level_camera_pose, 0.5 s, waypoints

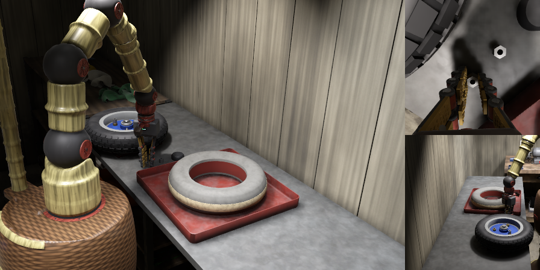R -195 826 1529, 0 100 0, 97 0 -23, 16. Base. Camera 849, 1 42 91, 100 -3 0
R451706632500600500597500477016 B500500500

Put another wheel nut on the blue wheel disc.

R451683633500600500596500528000
